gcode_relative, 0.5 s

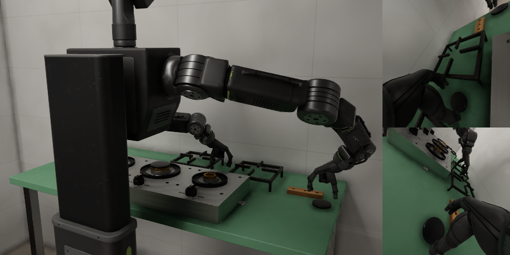R 418 -494 52, -1 0 -100, 34 94 0, 74, tips 13 -4 105, 20 82 105, 6 82 105, -8 33 55, -18 33 50. L 507 -91 54, 0 0 -100, -77 64 0, 59, tips 12 -3 105, 20 -75 105, 6 -75 105, -8 -34 56, -18 -33 50. Base. Camera -734 -637 521, 86 47 -22, 48 -88 -1

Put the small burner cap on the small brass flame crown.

T2 G91 G1 X1.7 Y-0.1 Z-23.8 A-0.4 B0.1 C0.0 S58.9
T2 M100 (thumb) 0.0 -1.3 0.0
T2 M100 (index) 0.0 1.6 0.0
T2 M100 (middle) 0.0 2.1 0.0
